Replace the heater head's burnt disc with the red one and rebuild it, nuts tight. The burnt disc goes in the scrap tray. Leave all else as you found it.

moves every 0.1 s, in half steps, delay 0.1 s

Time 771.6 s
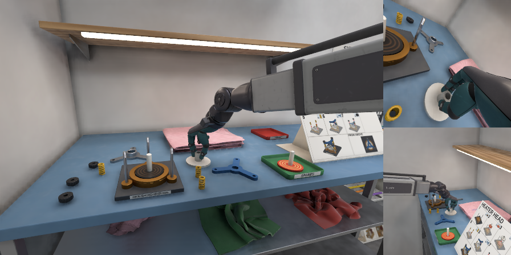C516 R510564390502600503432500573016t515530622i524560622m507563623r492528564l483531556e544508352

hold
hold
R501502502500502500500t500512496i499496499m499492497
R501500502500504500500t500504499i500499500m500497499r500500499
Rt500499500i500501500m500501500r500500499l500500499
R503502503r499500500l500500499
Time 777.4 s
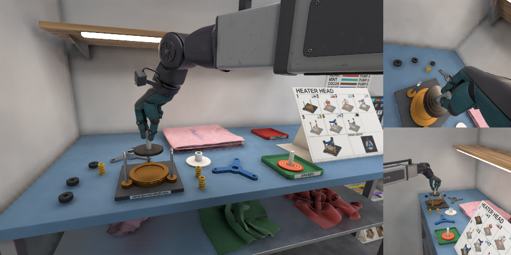C516 R475536359500600500429500570005t515537622i524556622m506558623r492528565l483531557e517485328

R503460501
R501470502
R501484504
hold
hold
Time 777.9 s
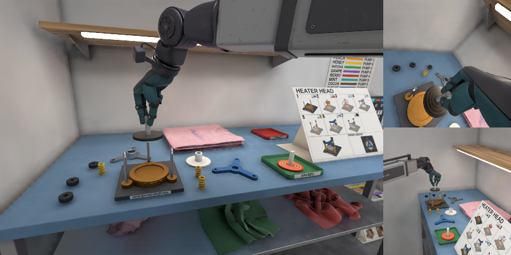C516 R475526359500600500429500570005t515537622i524556622m506558623r492528564l483531556e517477328

hold
B504502500
B514508500
B526516500
B532520500
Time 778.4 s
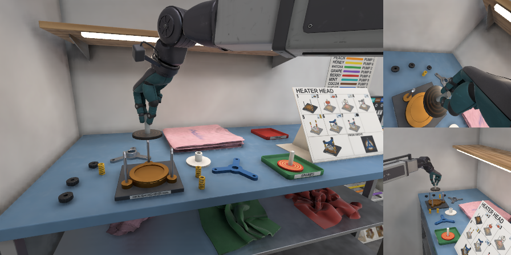C516 R473526361500600500429500570005t515537622i524556622m506558623r492528564l483531556e515477330

B530518500
B519511500
R509492495
Rt501512495
hold
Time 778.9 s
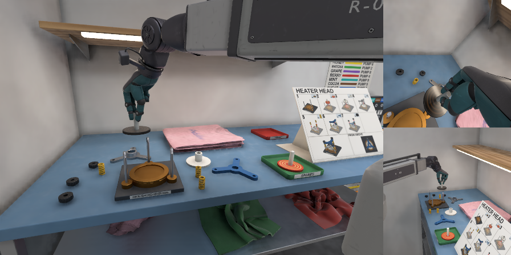C516 R463527372500600500429500570005t515537622i524556622m506558623r492528564l483531556e507477340

hold
hold
hold
hold
R514500509500504500500
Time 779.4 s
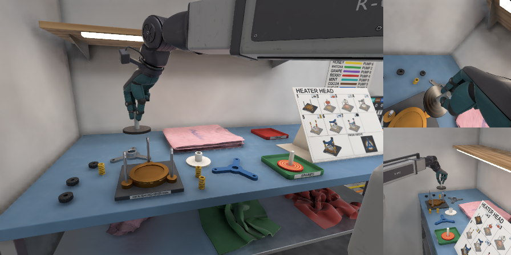C516 R464526372500600500429500570005t515537622i524556622m506558623r492528564l483531556e506477340

R528502521500510500500
R546504536500518500500
R563504546500524500500
R577506556500530500500
R586508561500532500500
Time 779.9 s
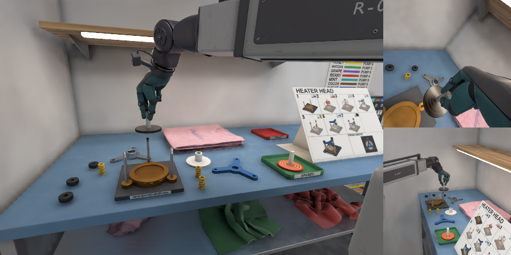C516 R473527378500600500438500578005t515537622i524556622m506558623r492528564l483531556e513478343

R589508564500534500500
R590508566499534498500
R588508567501534497500
R588508567501534497500t500512496
R590508566502534499500
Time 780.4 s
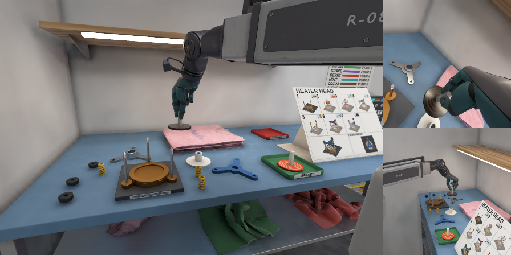C516 R496529395499600499465500594005t515537622i524556622m506558623r492528564l483531556e526480352

R590508566502536499500
R589508564499536498500
R589508564499534498500
R590508566501534497500
R590508566502534499500
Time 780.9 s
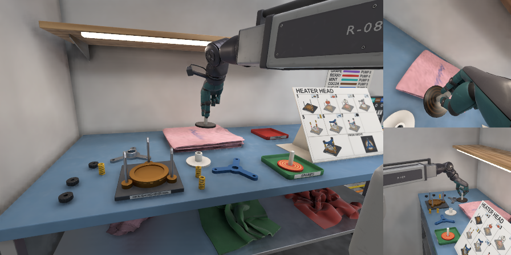C516 R519532412499600499496501600005t514537622i524556621m506558623r492528564l483531556e538481364

R590508566502534499500
R589508564501536497500
R589508564499536498500
R588508567499534498500
R590510566502534499500
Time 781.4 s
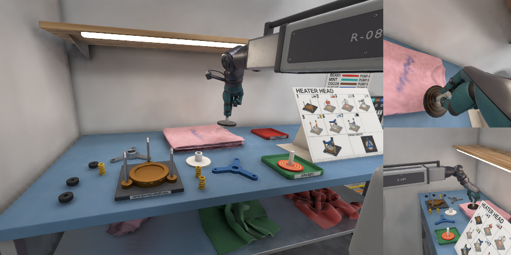C516 R543534429499600500528501596005t514537622i524556621m506558623r492528564l483531556e550483379

R590510566502534499500
R589508564499534498500
R587506565499534498500
R587508565501534497500
R590508566501534497500
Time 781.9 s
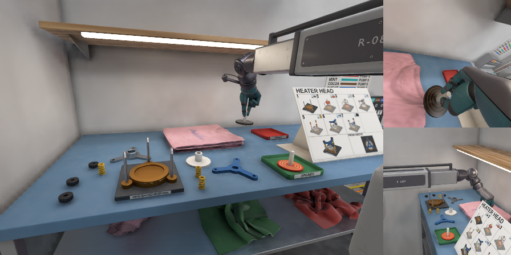C516 R567536447499600499556501583005t514537622i524556621m506558623r492528564l483531556e562485398

R588508567502536499500
R587508565502536499500
R589508564499534498500
R587508565499534498500
R587508563500532500500
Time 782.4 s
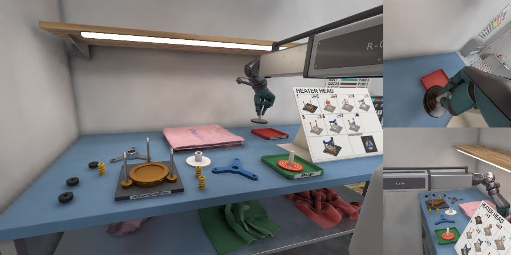C516 R590539464499600500580501560005t514537622i524556621m506558623r492528564l483531556e575487420

R581514559502530499500
R563534546501524497500
R542554531499518498500
R521554515
R506544504
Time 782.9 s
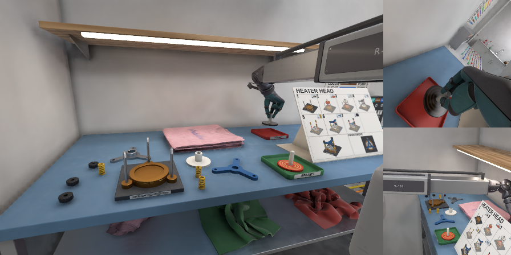C516 R609546478500600500592500538005t514537622i524556621m506558623r492528564l483531556e587494439

R500524500502500499500
hold
hold
R500500500
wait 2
Rt502512496m500492496
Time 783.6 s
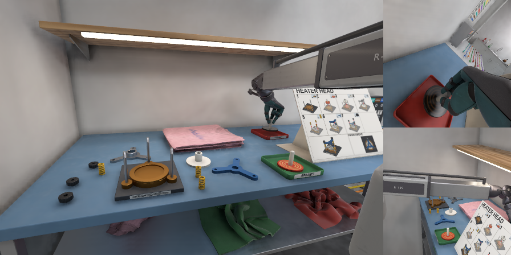C516 R610553478500600500593500537005t514537622i524556621m506558623r492528564l483531556e587500439

hold
hold
hold
R500500500
R498500501
hold
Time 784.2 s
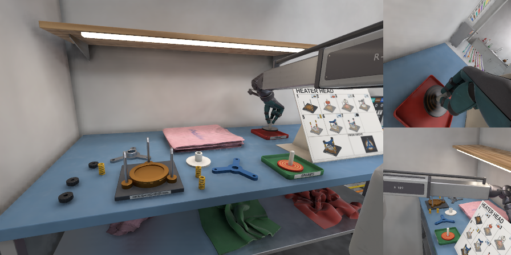C516 R610553478500600500593500537005t515537622i524556621m506558622r492528564l483531556e587500439

hold
hold
R503506501497500503500
R505514502496500506500
R504522500498500505500
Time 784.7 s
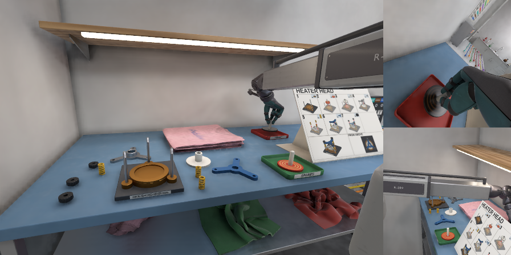C516 R610554478498600499593502537005t515537622i524556621m506558622r492528564l483531556e587500440

R502526499499500503500
R500522500
R501514502
R501510502
R500506500
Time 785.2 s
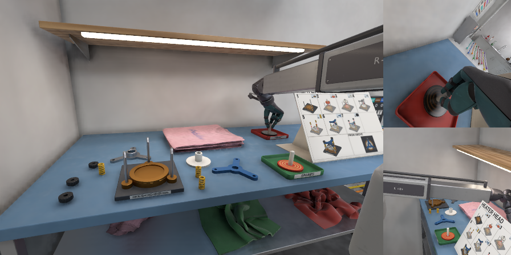C516 R610559478497600498593504537005t515537622i524556621m506558622r492528564l483531556e589504441

hold
hold
R502500499500498500500t500509497i499496499m500495498
R502500499500496500500t500503499i500499500m500498499r500500499
Rt500499500i500501500m500501500r499500500
R501502502r499500500
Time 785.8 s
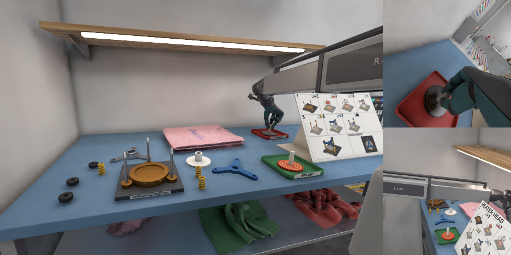C516 R610560478497600498592504539006t515536622i524557622m506558623r492528564l483531556e589505440

Rt500499500i500501500m500501500r500500499
R501498502i500501500m500501500r500500499
R500486500t500497500i500503501m500503500
R499472498t500493500i500507501m500507500r500500503l500499504
R492456490500492500500t500491499i500510500m500510500r500501506l500500505
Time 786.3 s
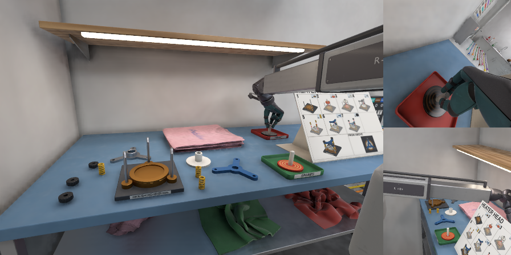C516 R610558478497600498592504539012t515533622i524560622m506561623r492528565l483531557e589504440

R481446478500480500500t500492499i500509500m500508500l500501509
R462458457500458500500i500506500r499503506l500501505
R445478440502438499500t500498500r500502505l500500506
R436488428502428499500r500501503l500500505
R434492425502426499500r500501503l500500504
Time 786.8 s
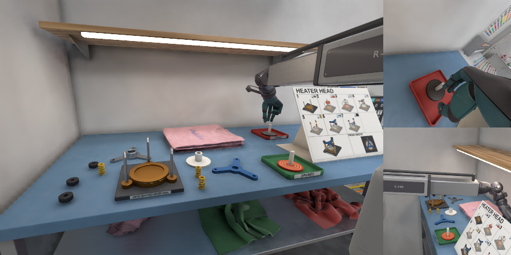C516 R600548467498600498572503569031t515524622i524570623m506571623r492531575l482531566e586495425

R432494425502424499500r500500502
R432496425503422501500r500500502l500501502
R432496425503422501500
R435494427503424501500l500501502
R441494435501432502500
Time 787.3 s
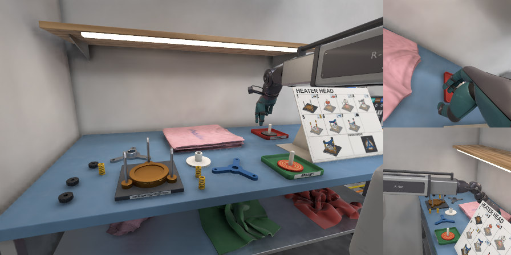C516 R582546447501600500509500600031t515524622i524570623m506571623r492531578l482532569e585494396

R451496446499444503500
R466498462499460503500
R478500476499474503500
R490500491499486503500
R497500499
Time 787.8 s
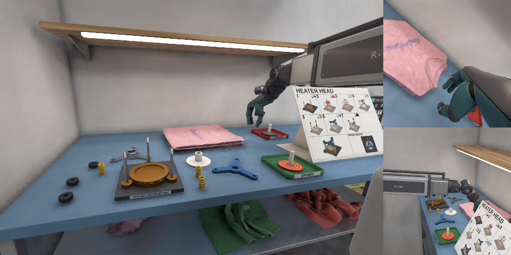C516 R572545435501600501469499595031t515524622i524570623m506571623r492531578l482532570e586493385

hold
R501502502498500501500
hold
hold
B492495500
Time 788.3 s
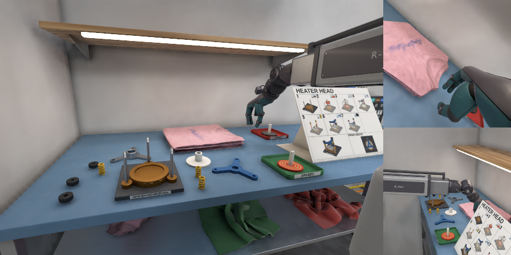C516 R572545435500600500468500595031t515524622i524570623m506571623r492531578l482532570e586493385

B479487500
B469481500
B466480500
B472484500
B485491500
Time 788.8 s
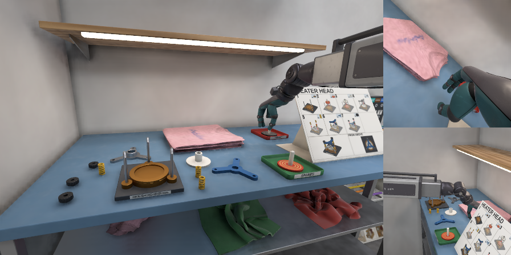C516 R582545423500600500468500595031t515524622i524570623m506571623r492531578l482532570e596493375

hold
hold
hold
hold
hold
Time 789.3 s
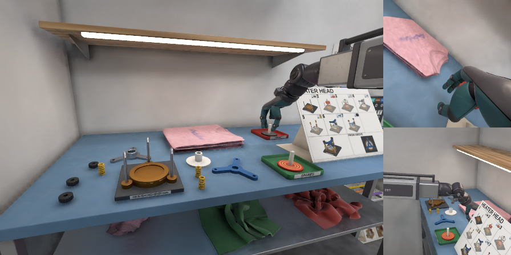C516 R583546422500600500468500595031t515524622i524570623m506571623r492531578l482532570e598493372

hold
hold
R503502490500490500500
R506502476500478500500
R507504458500464500500
R511506444500452500500
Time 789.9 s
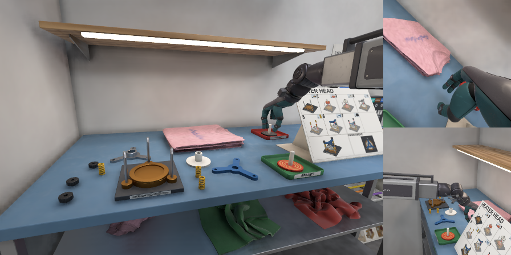C516 R584546419500600500461500592031t515524622i524570623m506571623r492531578l482532570e600493370

R513506428498438501500
R515506417498428501500
R515508413498424501500
R514508415498426501500
R514508426498434501500
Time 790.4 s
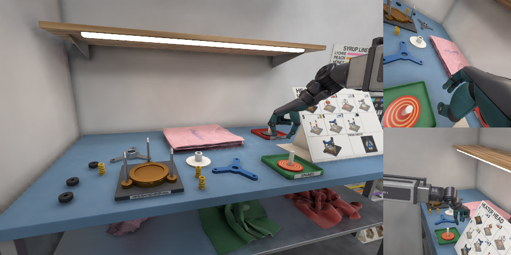C516 R587547399500600501417500556031t515524622i524570623m506571623r492531578l482532570e611494362

R511508440496446501500
R508514460496464500500
R505520479497478499500
R503516492
R502508499
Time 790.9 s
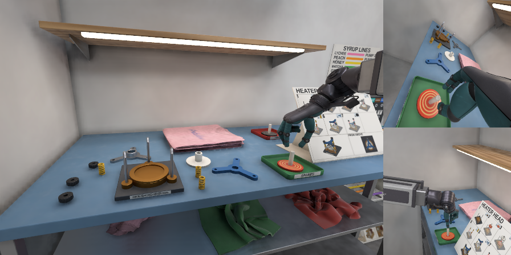C516 R589550385500600501401500516031t515524622i524570623m506571623r492531578l482532570e616497359

hold
hold
hold
R500508500t500503500i500496500m500497500
R500518500t500505500i500495500m500495500
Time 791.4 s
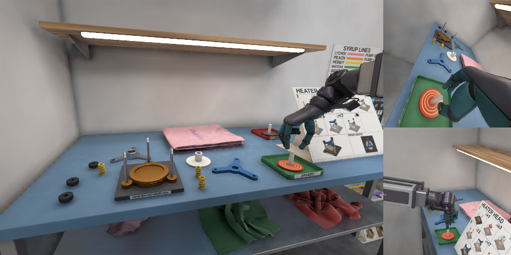C516 R589552385500600500401500515031t515524622i524570623m506571623r492531578l482532570e616497360

R497524499i500494500
R497526499t500504500i500494499m500495500
R500524500t500504500i500494499m500495500
R501520502t500504500m500495500
R501514502t500504500m500495500
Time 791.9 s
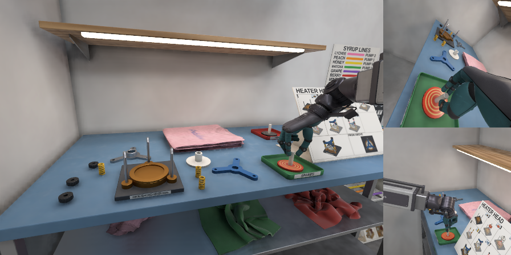C516 R589558384500600500401500515016t515531622i524561622m506562623r492531578l482532570e616502359

R501508502t500504500m500495500
R501504502t500504500m500495500
Rt500504500m499500500
R501502502t500499500m500501500
hold
hold
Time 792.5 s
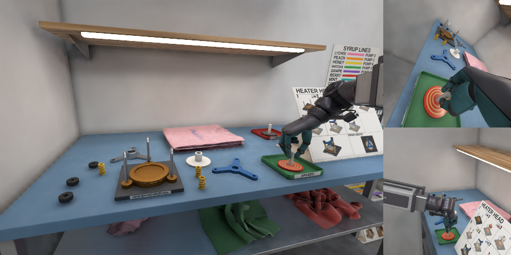C516 R589559384500600500401500515010t515535622i524560622m506559623r492531578l482532570e616504360

Rt500504499i500503501m500498499
Rt501510497i499501500m500495498r500499497l501500498
Rt500508498m500496499r500499496l501499496
R501498502r500499496
R501484502t500504499m499495498r500499496l501499496
R500468500t500505498r500499496l501500496
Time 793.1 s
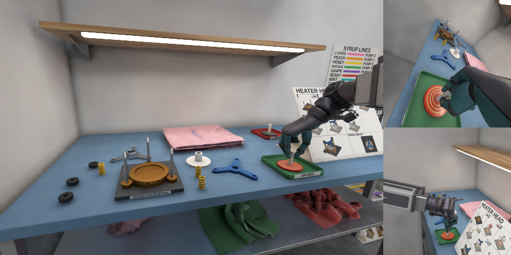C516 R589559384500600500401500515008t516537622i523561622m507559623r492530575l482531567e616504360

R497446499i500499500m500494497r500499496
R491426499t499505498m500495498r500499496l501500497
R473416496498504501500t499506498i500498500m500494498r500499496l501500497
R450420492498508501500t499508497m500494497r500499496l501500497
R425440495500512500500t499509497i500497499m500493497r500499496l501500497
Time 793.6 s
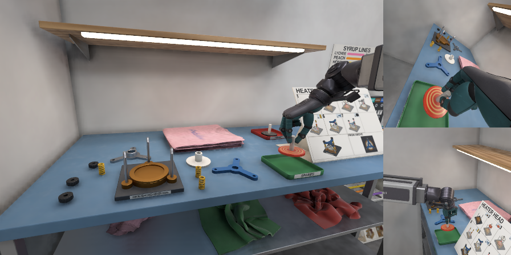C516 R586543384500600500401500516007t516537621i523561622m506558623r492529570l483531561e613491358

R405462498500516500500t499511496i500497499r500500496
R394480503499516503500i500497499m499492497l500500498
R389488502501516502500m499492496r500500497
R388492498501518502500
R387494490501518502500r499501497
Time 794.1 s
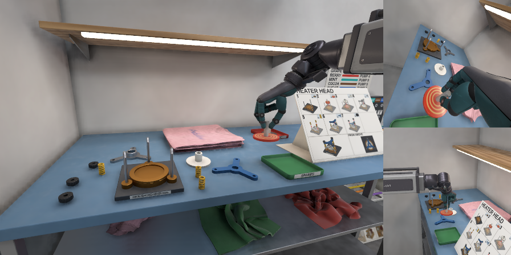C516 R561533383501600500404501529006t516538621i524560622m506558623r492528565l483531557e593483354

R388494483501516502500
R391492478501516502500
R393492473501518502500
R395492466501518502500
R401492459501516502500
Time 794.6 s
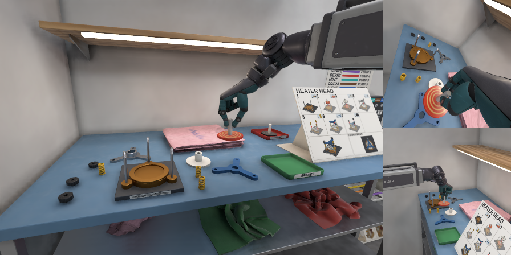C516 R531531377501600500410501544006t516538621i524560622m506558623r492529564l483531556e568481346

R406492457499516503500
R407492459499516503500
R405492464501516502500
R400492470501516502500
R401490476501516502500
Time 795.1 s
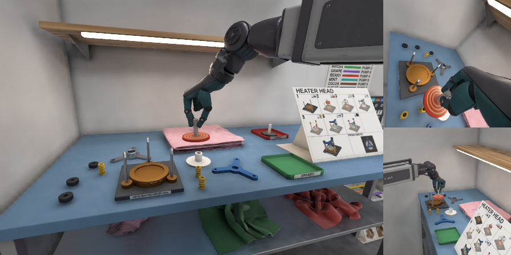C516 R504529366501600500418501557006t516538621i524560622m506558623r492529564l483531556e545479335

R403490482501516502500
R409492482501516502500
R426500486499512503500
R444512489499508503500
R468532495
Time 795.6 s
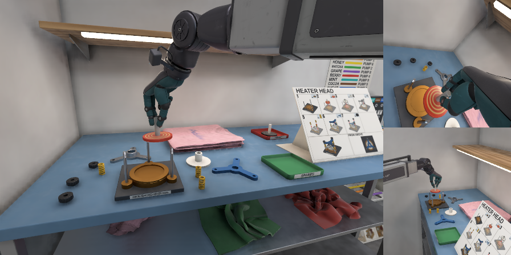C516 R479528360500600500427501569006t516538621i524560622m506558623r492529564l483531556e522478329

R489554498500502500500t498510496i499497499r500500499
R501570502
R501576502
R501566502
R503546501
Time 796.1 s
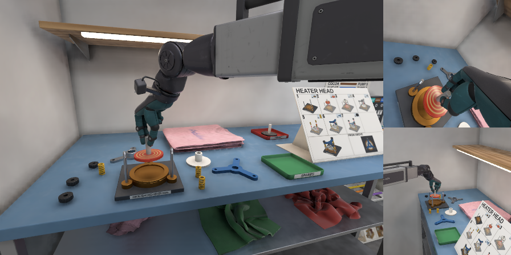C516 R474543359500600499429501570006t516538621i523559622m506558623r492529564l483531556e517491328

R503524503
hold
hold
hold
R501500502
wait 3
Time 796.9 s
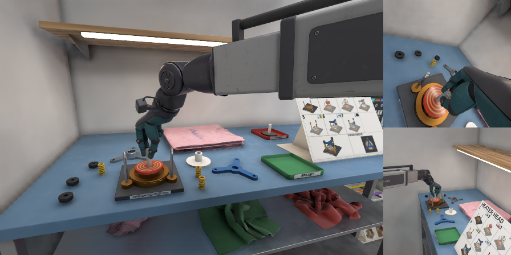C516 R474550359500600500429500570006t516538621i523559622m506558623r492529564l483531556e517496328

hold
Rt497510497
R503498503
hold
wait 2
R503504501501500502500
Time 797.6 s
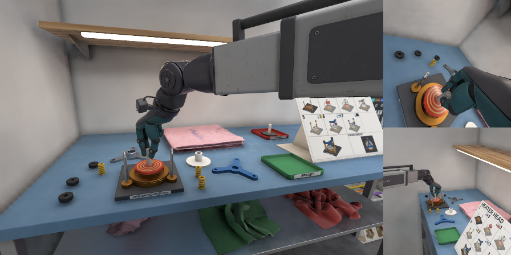C516 R475550359500600500429500570006t515538622i523559622m506558623r492529564l483531556e517496328

R503506503
R503506503
R501506502
R501504502
hold
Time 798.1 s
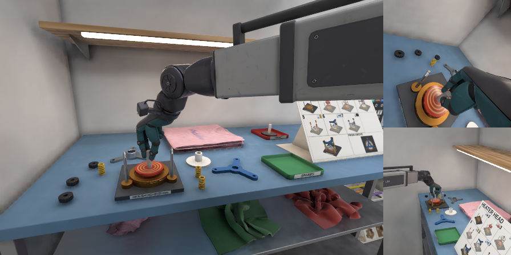C516 R475551359499600500429500570006t515538622i523559622m506558623r492529564l483531556e518498328

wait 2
R503500501498500501500
R500504500t499510496
R501508502
R501508502
R503508501
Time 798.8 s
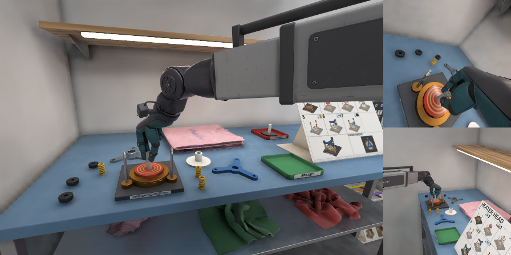C516 R475552359499600499429500570006t515538622i523559622m506558623r492529564l483531556e518499328

hold
R501502504
hold
hold
hold
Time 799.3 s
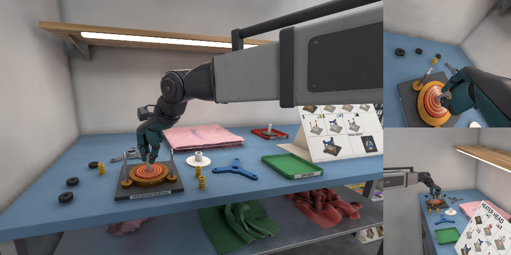C516 R475554359499600499429500570006t515538622i523559622m506558623r492529564l483531556e518500328

R501500502500498500500t500505498i500499500m500496499
R501500502500496500500t500499500i500499500m500499500r500500499l500500499
R503500501i500501500m500501500r500500499l499500500
Rr500500501l500500501
Rt500499500i500502500m500501500r500500501l501500501
R501498502m500501500l501500500
R501484502t500495500i500505500m500506500l500500501
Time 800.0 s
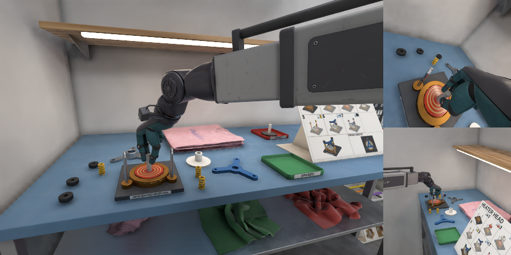C516 R475554359499600499428500569010t515536622i523561622m506560623r492529564l482531557e518500328

R501468502t500490500i500511501m500510500r500500503l500500502
R503448503501502502500t500488500i500514501m500512500r499501510l500501509
R503434503t500487500i500515501m500512500l500500506
R507434508500502500500r500501505l501500507
R516448513i500504500r500502505l500501506
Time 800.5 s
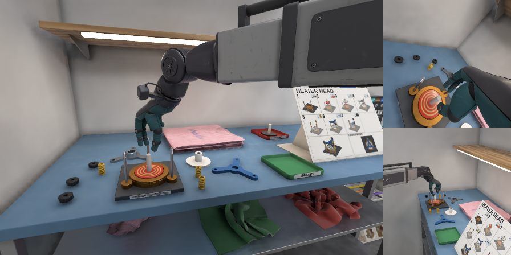C516 R475541359499600500428499570040t515521622i523578623m506575623r491530573l482531564e518491328

R530474527500502500500r500501503l500501503
R544498541500502500500i500498500r499501503l500501503
R560510556499502498500i500498500l500501502
R573516566499504498500i500497500l500501502
R579520570l500501502
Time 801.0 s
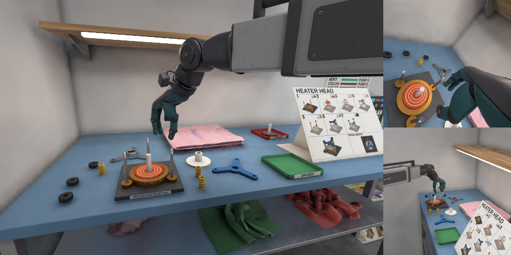C516 R486538369499600500430500571045t515518622i523579623m506577623r491531578l482532569e526486334

R581520570500504500500
R581522570
R575530567501502497500l500500501
R560548554501502497500
R540562536
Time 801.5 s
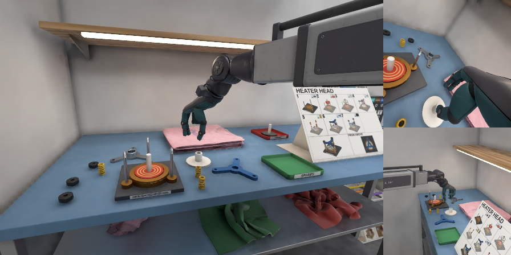C516 R507545387500600499432500573044t515518622i523577623m506577623r491531579l482532570e542492349

R522560517
R509546507
R503524503
R501508502
hold
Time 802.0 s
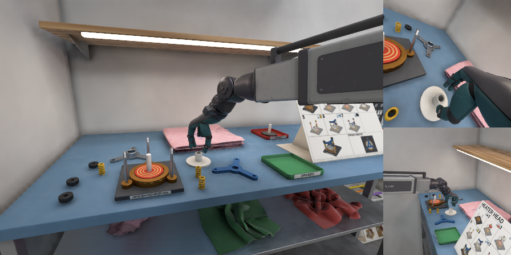C516 R510557391500600500432500573044t515518622i523577623m506577623r491531579l482532570e546502353

hold
R503500501
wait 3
R501506502t500503500i500495500m500496500
R501514502t500505500i500493500m500495500
R501520502i500493500m500495500
R501522502t500504500i500492500m500495500
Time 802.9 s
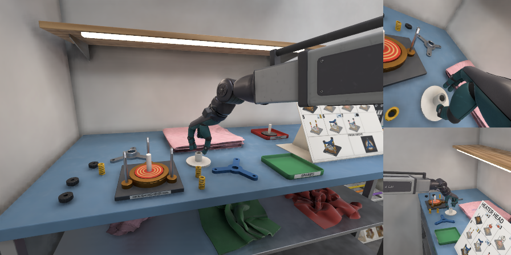C516 R510559391500600500432500573038t515520622i523573623m506574623r491531579l482532570e546504353

R503520501t500504500i500493500m500495500
R503516501t500504500i500492499m500495500
R501510502t500505500i500493499m500494500
R501506502t500505500i500495499m500495500
R503504501t500505500i500501500m500494500
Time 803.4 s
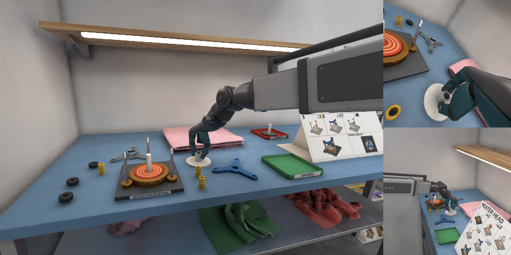C516 R510563391500600500432500573022t515526622i524562623m506566623r491531579l482532570e546508353

Rt500500499m500494500
R503502501t500504499i500499500m500498499
Rt501510497i499496499m500495497r501499496l501500498
Rt501516496i499494499m500494497l502499496
Rt501512497i499496499m500495498r500499496
